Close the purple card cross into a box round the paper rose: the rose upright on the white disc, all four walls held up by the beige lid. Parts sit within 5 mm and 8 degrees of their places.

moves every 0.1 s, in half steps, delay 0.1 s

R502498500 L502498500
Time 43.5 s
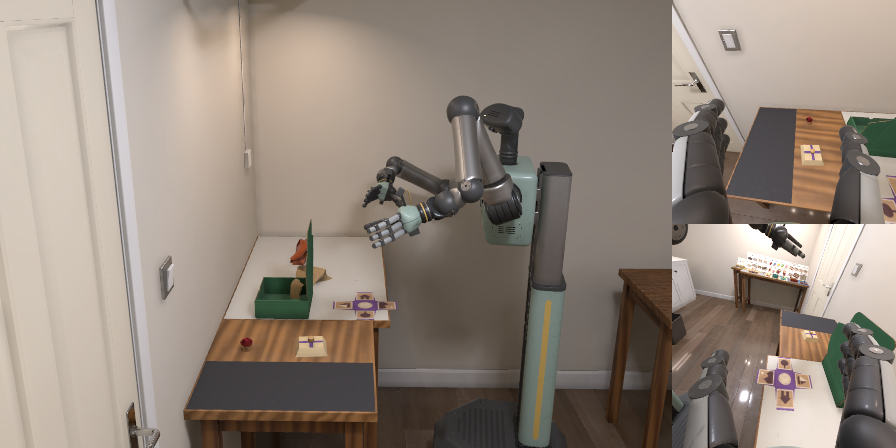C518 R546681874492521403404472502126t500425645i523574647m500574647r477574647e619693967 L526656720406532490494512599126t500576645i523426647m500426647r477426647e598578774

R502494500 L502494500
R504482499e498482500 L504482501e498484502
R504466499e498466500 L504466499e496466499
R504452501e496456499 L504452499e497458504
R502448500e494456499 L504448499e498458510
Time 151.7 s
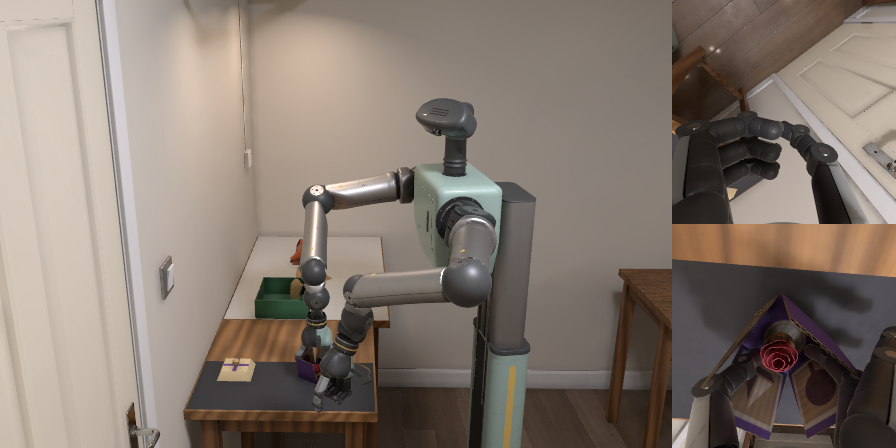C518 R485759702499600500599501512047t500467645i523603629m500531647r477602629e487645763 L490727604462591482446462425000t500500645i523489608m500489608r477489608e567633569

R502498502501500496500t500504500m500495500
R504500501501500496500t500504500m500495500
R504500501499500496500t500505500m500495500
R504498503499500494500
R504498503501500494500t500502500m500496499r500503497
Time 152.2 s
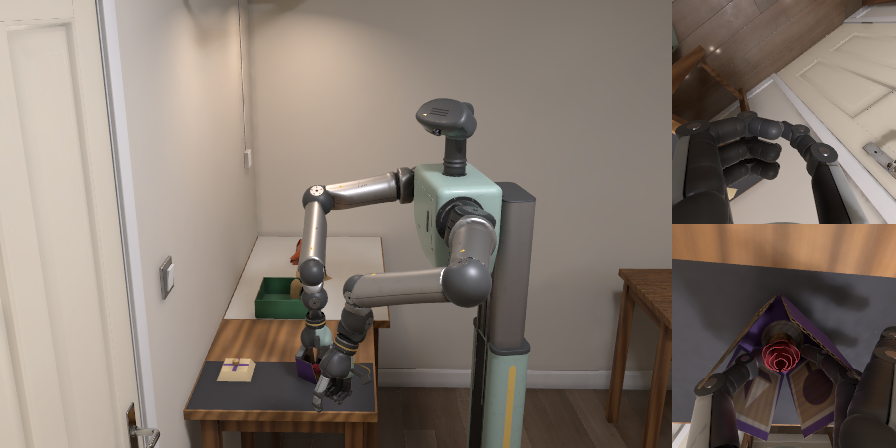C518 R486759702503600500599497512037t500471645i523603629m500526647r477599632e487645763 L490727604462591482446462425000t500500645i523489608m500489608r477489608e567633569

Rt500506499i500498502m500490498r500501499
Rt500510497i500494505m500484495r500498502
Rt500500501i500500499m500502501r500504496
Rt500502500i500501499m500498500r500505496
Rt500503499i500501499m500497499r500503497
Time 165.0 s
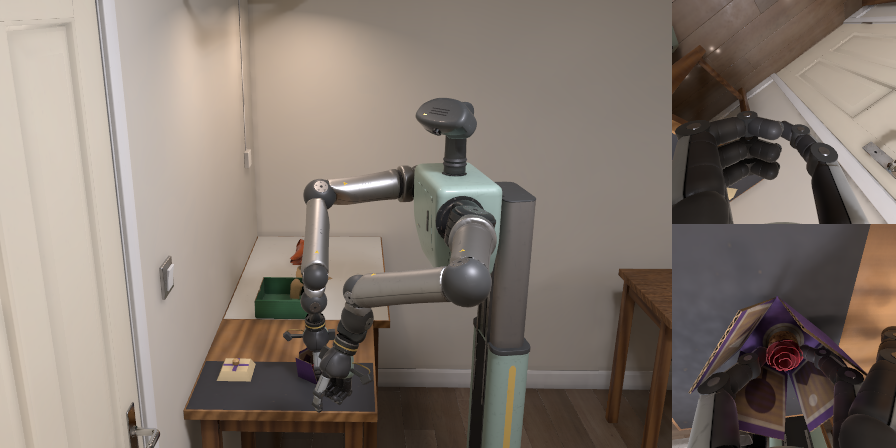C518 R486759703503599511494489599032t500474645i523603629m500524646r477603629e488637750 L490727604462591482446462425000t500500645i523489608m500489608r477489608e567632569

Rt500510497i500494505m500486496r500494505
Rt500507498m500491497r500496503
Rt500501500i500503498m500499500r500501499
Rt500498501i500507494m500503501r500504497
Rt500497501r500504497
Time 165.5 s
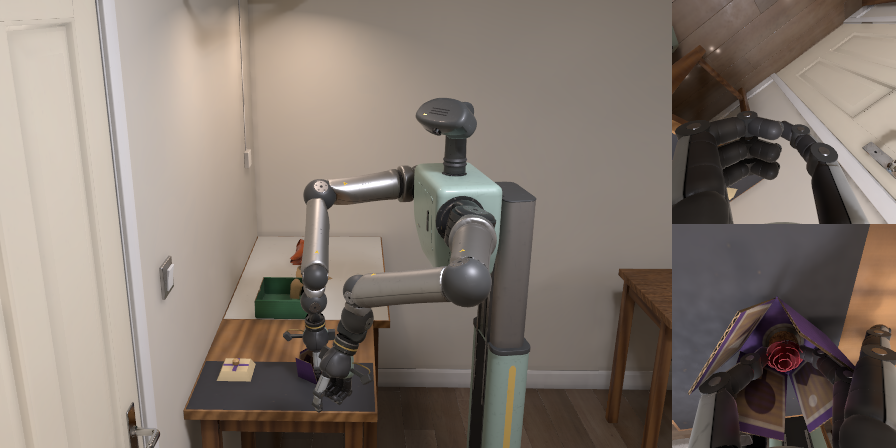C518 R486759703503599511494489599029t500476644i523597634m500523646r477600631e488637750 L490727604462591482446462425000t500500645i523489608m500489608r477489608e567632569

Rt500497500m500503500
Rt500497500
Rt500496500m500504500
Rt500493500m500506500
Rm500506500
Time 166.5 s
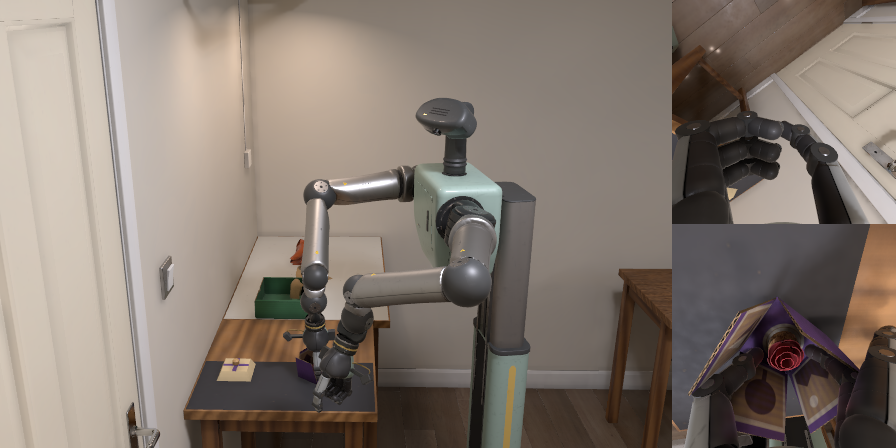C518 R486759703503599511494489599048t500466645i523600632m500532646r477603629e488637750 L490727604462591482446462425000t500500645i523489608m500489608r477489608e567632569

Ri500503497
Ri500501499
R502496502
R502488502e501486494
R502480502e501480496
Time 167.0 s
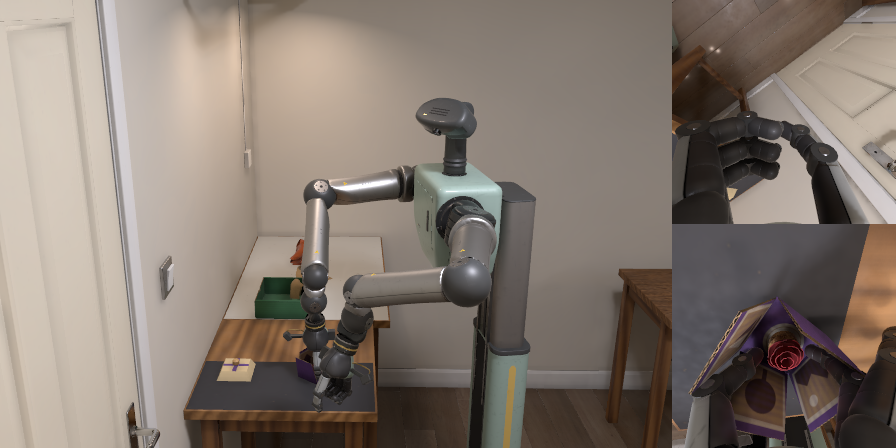C518 R486757703503599511494489599048t500466645i523603629m500532646r477603629e488636750 L490727604462591482446462425000t500500645i523489608m500489608r477489608e567632569

R502468498498498502500e499476504
R501456496496498501500e497474514
R499442496491500502500e495462527
R501436496487504504500
R500440498487520504500
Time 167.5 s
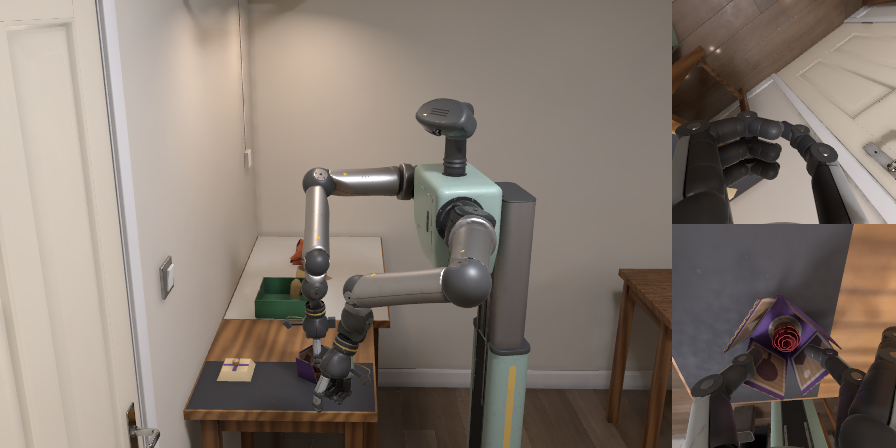C518 R485744701501600504497496600048t500466645i523603629m500532646r477603629e487626756 L490727604462591482446462425000t500500645i523489608m500489608r477489608e567633569

R502454498489540502500
R502474500494566501500
R502490502498582502500
R504498503500574500500
R504498503500556500500
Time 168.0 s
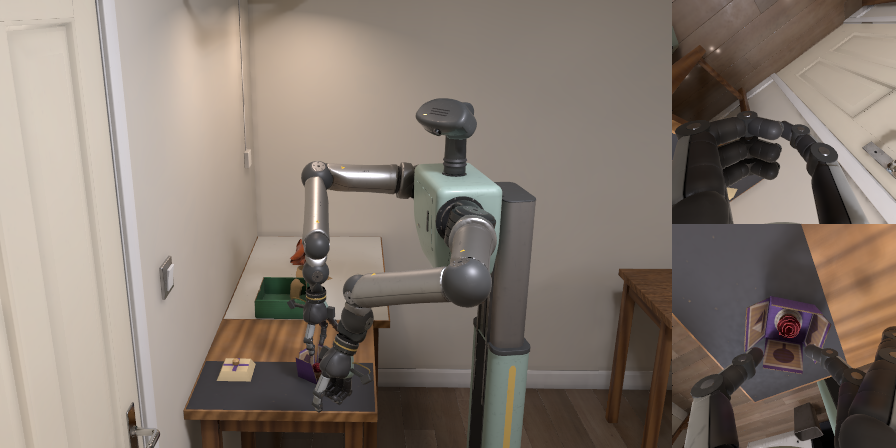C518 R486739701500600500556500583048t500466645i523603629m500532646r477603629e486627764 L490727604462591482446462425000t500500645i523489608m500489608r477489608e567633569

R504498503500530500500
R502498502500510500500
hold
hold
R504498503t500498500m500502500
Rt500494500m500506500
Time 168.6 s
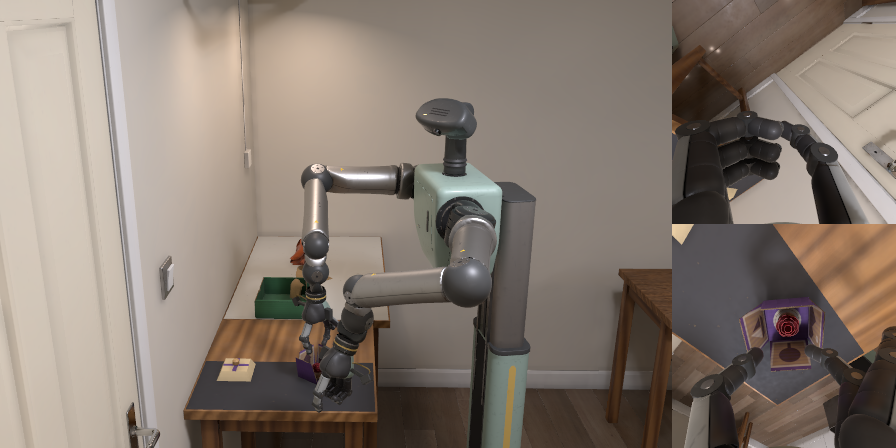C518 R486739701500600500563500578048t500466645i523603629m500532646r477603629e486629765 L490727604462591482446462425000t500500645i523489608m500489608r477489608e567633569

Rt500491500m500509500
Rt500489500m500511500
Rt500488500m500512500
Rt500487500m500512500
Rt500487500m500512500
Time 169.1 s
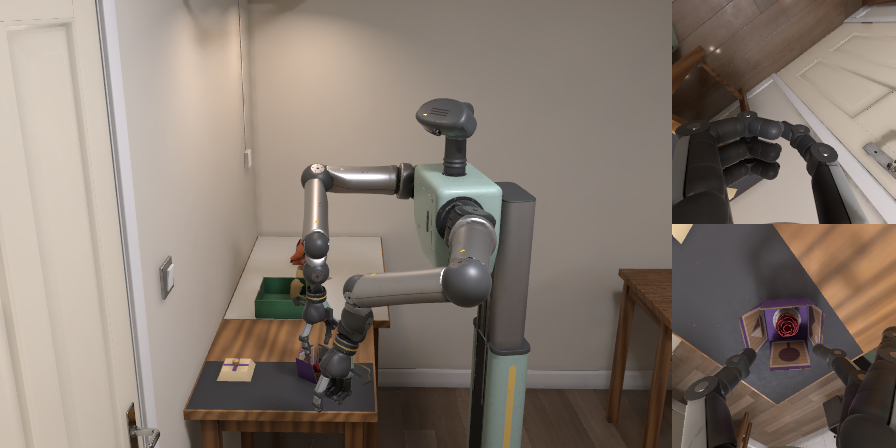C518 R486739701500600500563500578073t500455645i523603629m500545646r477603629e486629765 L490727604462591482446462425000t500500645i523489608m500489608r477489608e567633569

Rt500487500m500512500
Rt500487500m500512500
Rt500488500m500512500
Rt500489500m500512500
Rt500487500m500512500
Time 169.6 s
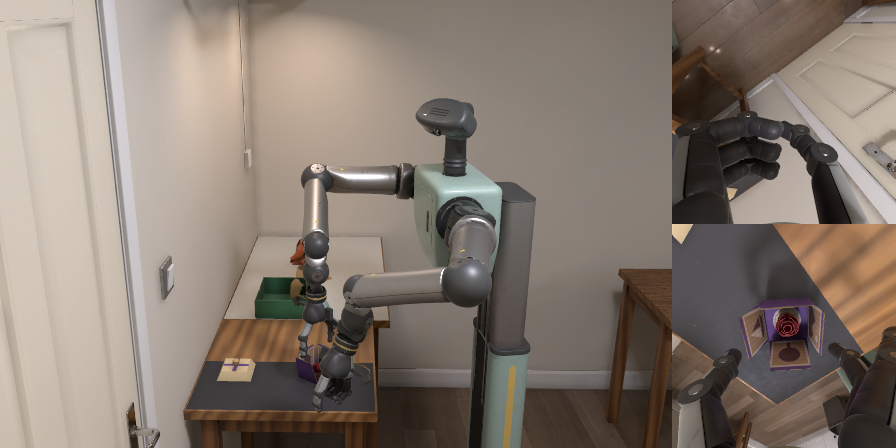C518 R486739701500600500563500578112t500435645i523603629m500565647r477603629e486629765 L490727604462591482446462425000t500500645i523489608m500489608r477489608e567633569

Rt500489500m500509500
hold
hold
R502508502t500501500m500499500
R504518503t500505500m500495500
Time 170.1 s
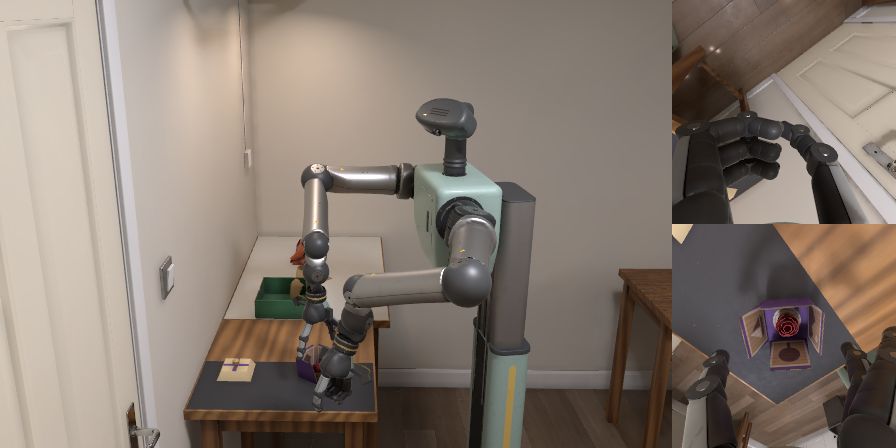C518 R486739701500600500563500578126t500425645i523603629m500574647r477603629e486629765 L490727604462591482446462425000t500500645i523489608m500489608r477489608e567633569

R504528503
R502534500t500502500m500499500e501518486
R502530500t500507502i500498502m500488503r500498502
R504520503t500500499i500499500m500499500r500499500
R504510503t500504501i500499501m500492502r500499501
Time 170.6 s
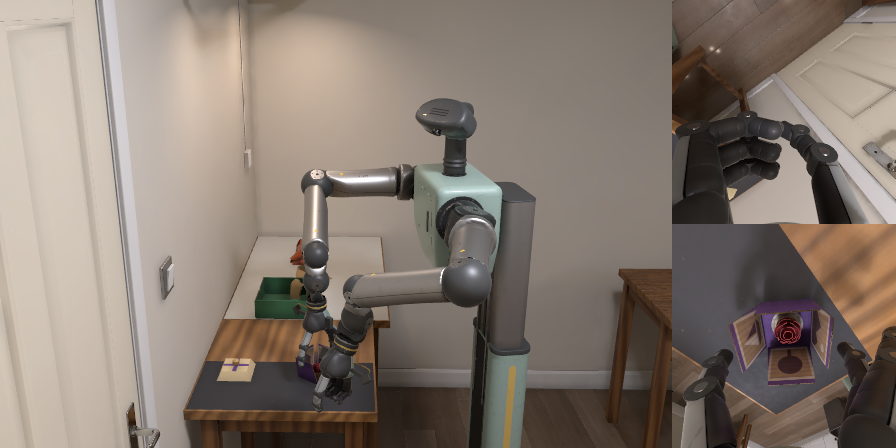C518 R486747701500600500563500578117t500431646i523602630m500566648r477602629e486634763 L490727604462591482446462425000t500500645i523489608m500489608r477489608e567633569

Rt500512502i500496503m500482502r500497503
Rt500498499i500501499m500503498r500503497
Rr500503497
Rt500493498m500513497
Rt500500499m500502499
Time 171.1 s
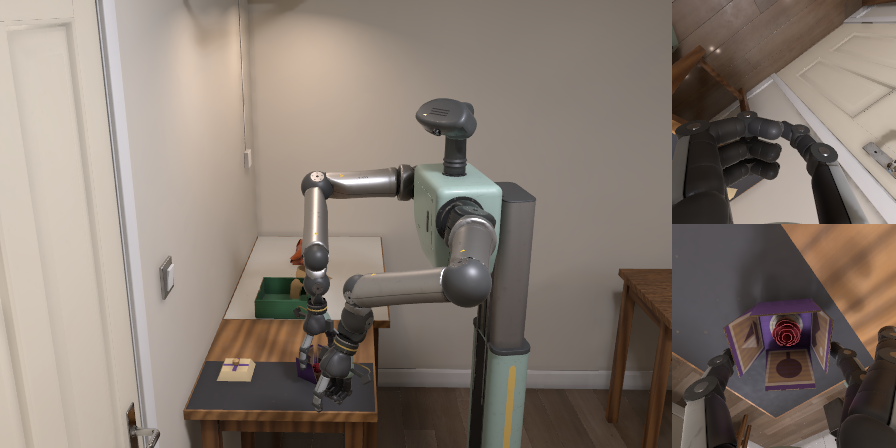C518 R486748701500600500563500578117t500431645i523602630m500566647r477602629e486634763 L490727604462591482446462425000t500500645i523489608m500489608r477489608e567633569

Rt500506500m500494500
R501498504t500510500m500490500
Rt500511500m500489500
Rt500509500m500489500
Rm500489500
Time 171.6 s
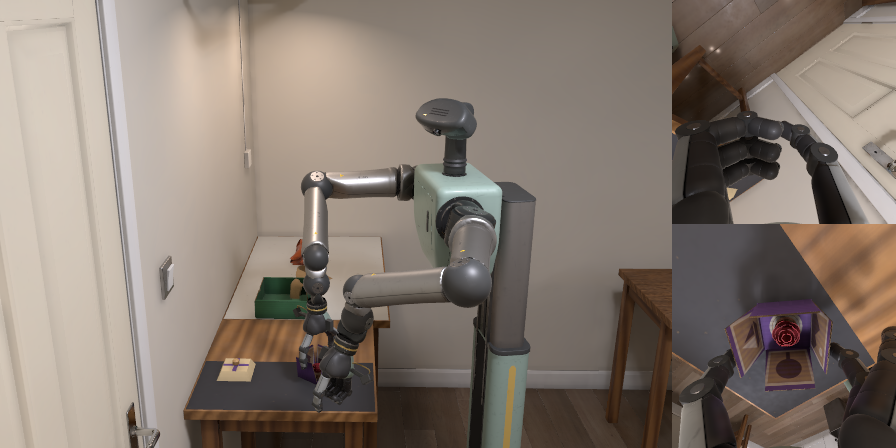C518 R486748701500600500563500578092t500443645i523602629m500553647r477603629e486634763 L490727604462591482446462425000t500500645i523489608m500489608r477489608e567633569

Rt500505500m500489500
Rt500506500m500496500
Rt500507500m500496500
Rt500509500
Ri500498502m500483498r500497502
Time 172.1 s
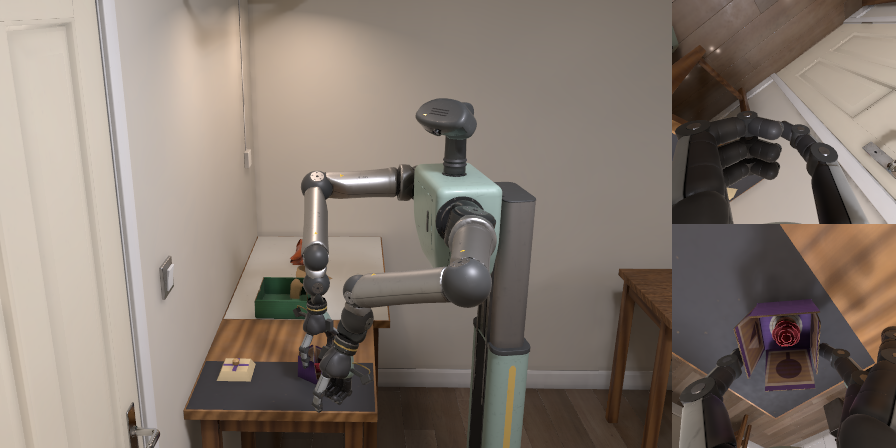C518 R486748701500600500563500578076t500451646i523602629m500545647r477603629e486634763 L490727604462591482446462425000t500500645i523489608m500489608r477489608e567633569

Rt500498500i500501500m500499500r500500501
Rt500499499
Rt500502499
Rm500503500
R504498503
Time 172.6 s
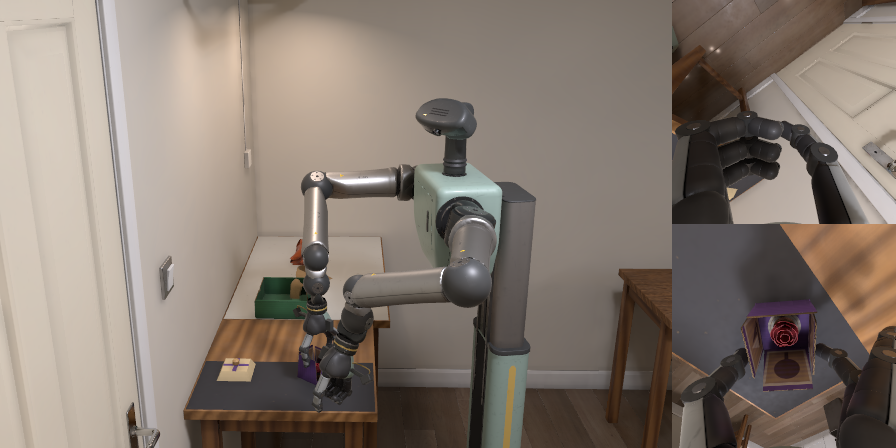C518 R486748701500600500563500578073t500453645i523601630m500544647r477602629e486634763 L490727604462591482446462425000t500500645i523489608m500489608r477489608e567633569

hold
R503498505i500502498
hold
hold
R504498503
hold
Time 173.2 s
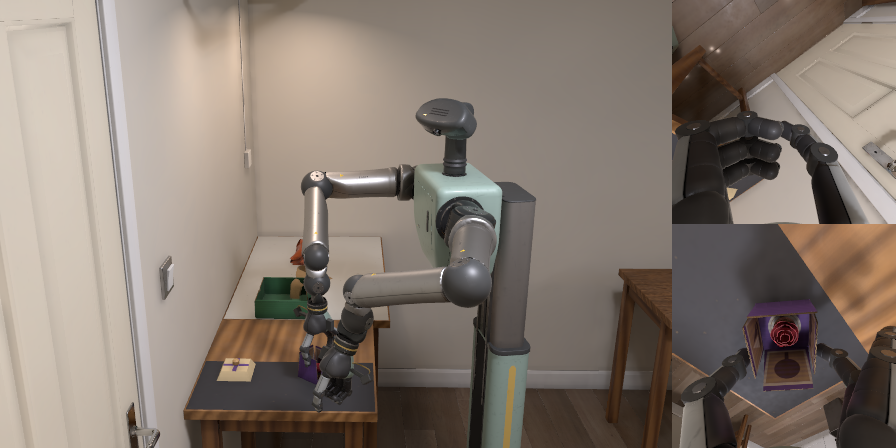C518 R486748702500600500563500578072t500454645i523601631m500544647r477602629e486634763 L490727604462591482446462425000t500500645i523489608m500489608r477489608e567633569

R503500505
hold
R503498505
hold
R504498503
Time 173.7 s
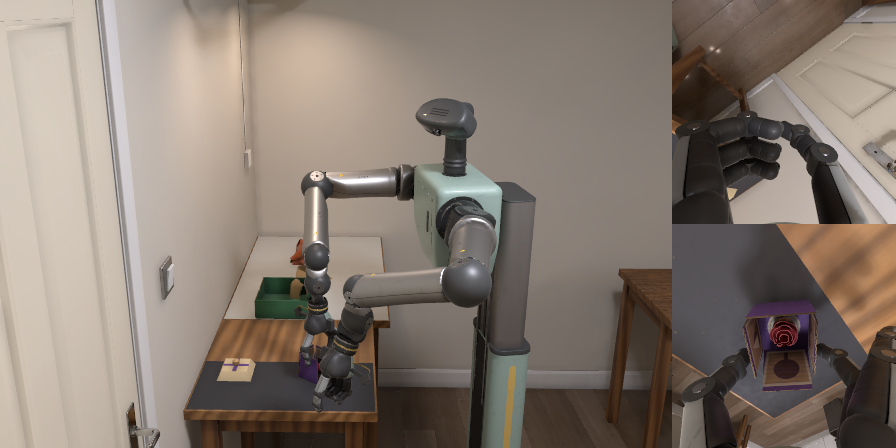C518 R487748702500600500563500578072t500454645i523601631m500544647r477602629e486634764 L490727604462591482446462425000t500500645i523489608m500489608r477489608e567633569

hold
R503500505
hold
hold
hold
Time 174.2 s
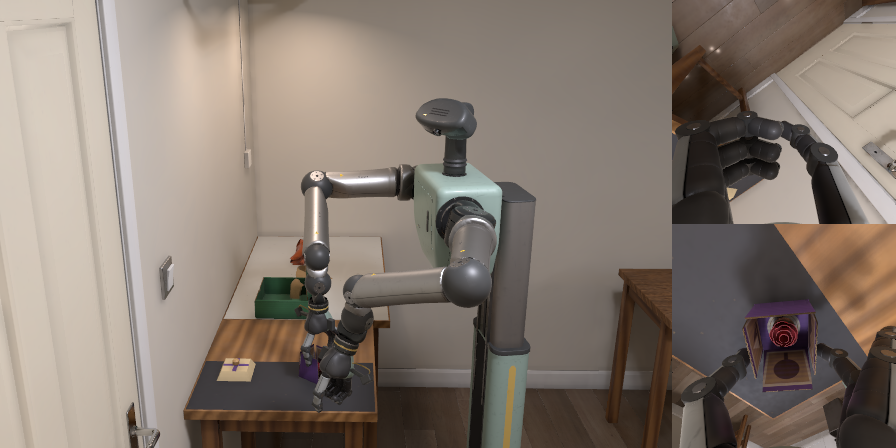C518 R487748703500600500563500578072t500454645i523601631m500544647r477602629e486634764 L490727604462591482446462425000t500500645i523489608m500489608r477489608e567633569

Rt500497500m500504500
Rt500493500m500507500
Rt500490500m500510500
Rt500488500m500511500
Rt500487500m500512500
Rt500488500m500510500
hold
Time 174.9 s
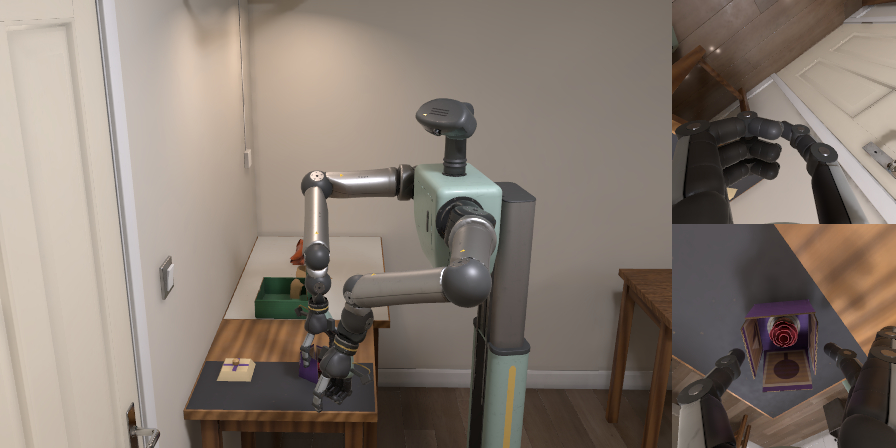C518 R487748703500600500563500578103t500439645i523601631m500560647r477602629e486634764 L490727604462591482446462425000t500500645i523489608m500489608r477489608e567633569

hold
Rt500499500
hold
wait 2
R502496502
hold
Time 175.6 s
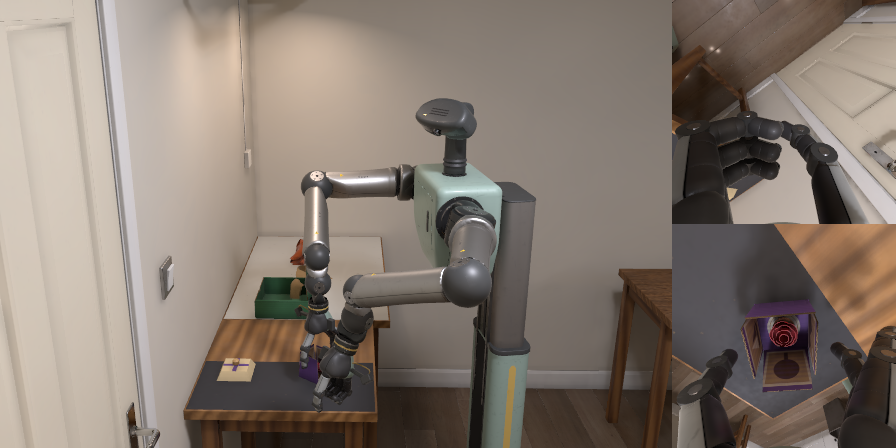C518 R487748703500600500563500578109t500435645i523601631m500562647r477602629e486634764 L490727604462591482446462425000t500500645i523489608m500489608r477489608e567633569

R502486502
R502470502
R502464500500508500500
R504468501500522500500
R502476502500540500500
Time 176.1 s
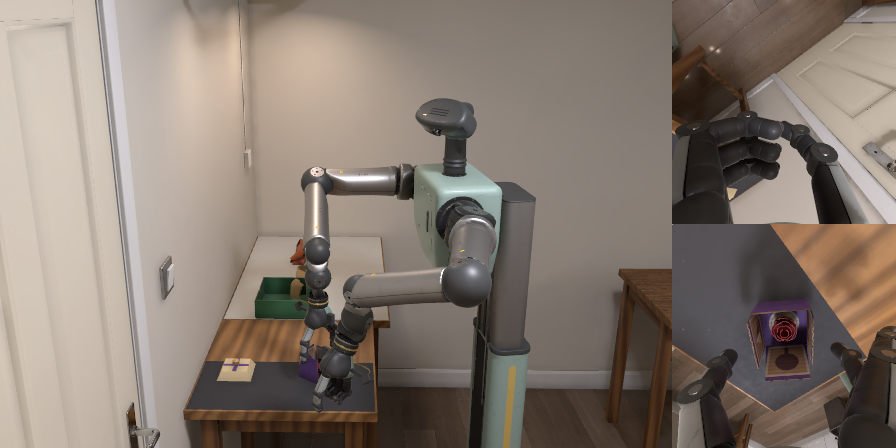C518 R487741703500600500569500573110t500435645i523601631m500562647r477602629e486630766 L490727604462591482446462425000t500500645i523489608m500489608r477489608e567633569

R502488502500556500500
R504498503500566500500
R502500502500570500500
R502498502500570500500
R502498500500572500500e498514498
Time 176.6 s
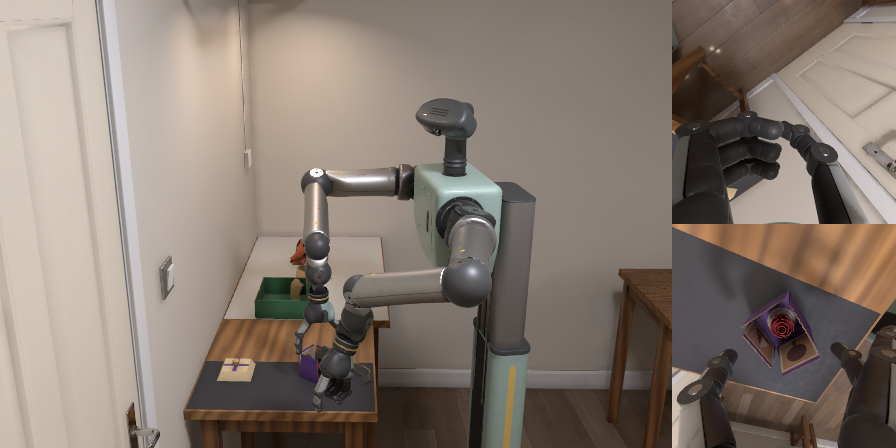C518 R487740703500600500598500519110t500435645i523601631m500562647r477602629e486635769 L490727604462591482446462425000t500500645i523489608m500489608r477489608e567633569

R504500501502570500500
R502498500500570500500
R502500502500570502500
R502500502500570502500e500514500
R504508503500558500500e500500490
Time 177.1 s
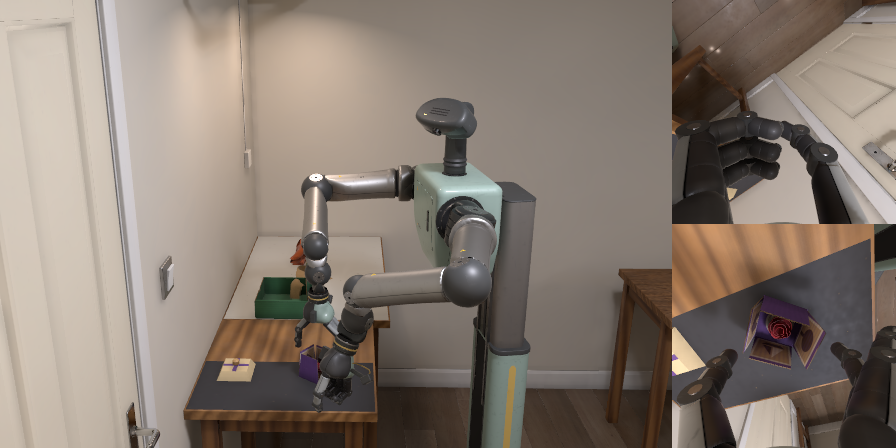C518 R487740702500600500591500459110t500435645i523601631m500562647r477602629e486639769 L490727604462591482446462425000t500500645i523489608m500489608r477489608e567633569

R504524503500538500500e500504488
R502534502500522500500e502516490
R502534502
R500522502
hold
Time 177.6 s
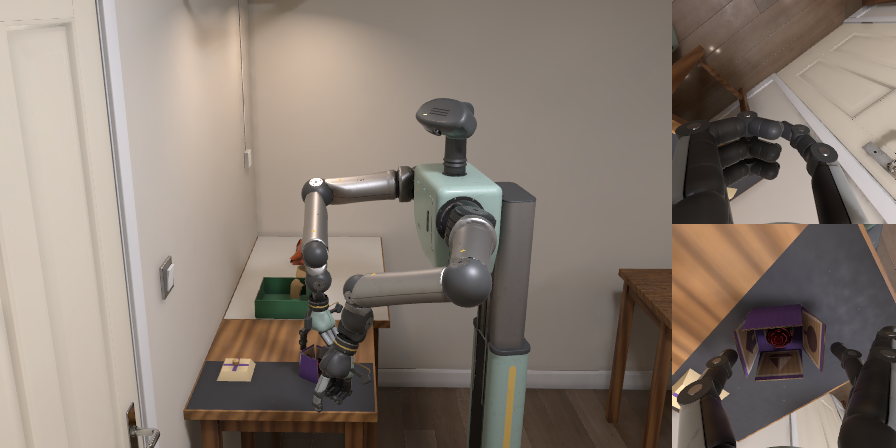C518 R487747702500600500577500437110t500435645i523601631m500562647r477602629e486642767 L490727604462591482446462425000t500500645i523489608m500489608r477489608e567632569

hold
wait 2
Rt500503500i500502498m500499500
R501498504t500506500m500496500
R499498504t500509500m500492500
R499500504t500511500i500502498m500490500
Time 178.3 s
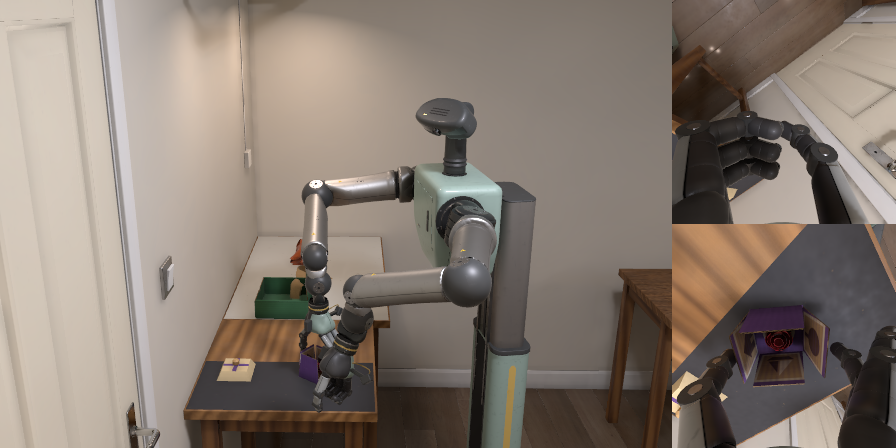C518 R487748703500600500578500437104t500439645i523601631m500560647r477602629e486642768 L490727604462591482446462425000t500500645i523489608m500489608r477489608e567632569

Rm500489500
R501498504t500507500m500489500
R499498504t500505500m500496500
Rt500506500m500496500
Rt500504500m500500499
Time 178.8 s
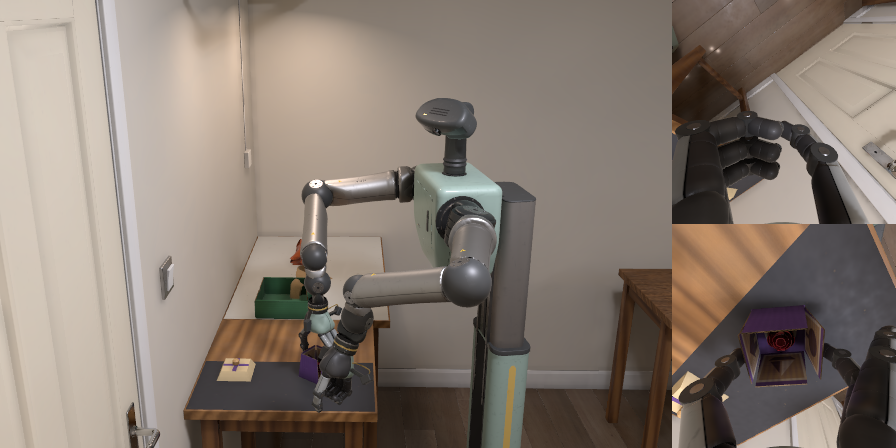C518 R487748703500600500578500437080t500449645i523600631m500547647r477602629e486642768 L490727604462591482446462425000t500500645i523489608m500489608r477489608e567632569

R501498504t500506500i500501499m500482498r500498502
R499498504t500498500i500503498m500499500r500501500
R499498504t500501500m500500501
Rm500502501
Rt500503500m500502500
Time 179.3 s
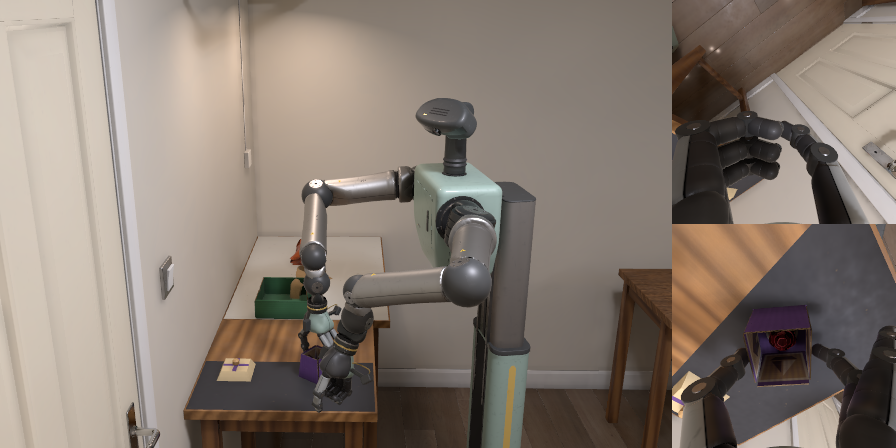C518 R486748703500600500578500437074t500451645i523601630m500543647r477602629e486642769 L490727604462591482446462425000t500500645i523489608m500489608r477489608e567632569

hold
hold
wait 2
Rt500499500m500503500
Rt500495500m500506500
Rt500492500m500509500
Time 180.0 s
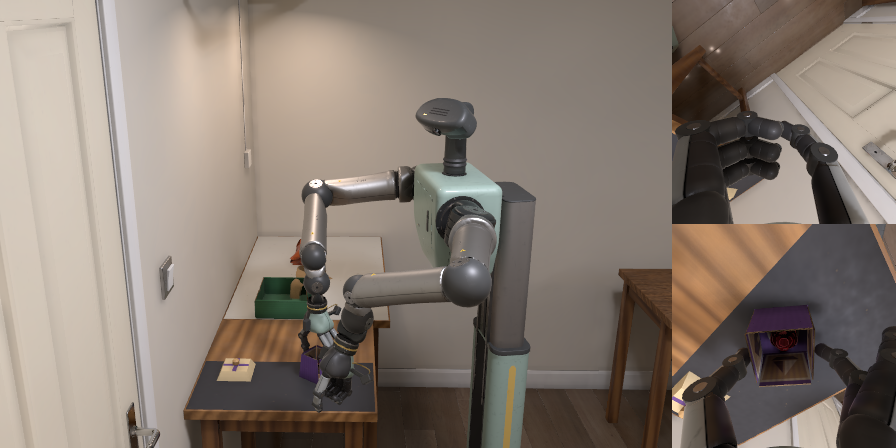C518 R486748703500600500578500437077t500452645i523603629m500547647r477601630e486642769 L490727604462591482446462425000t500500645i523489608m500489608r477489608e567632569

Rt500492500m500508500
hold
hold
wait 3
R502496502
R502490502
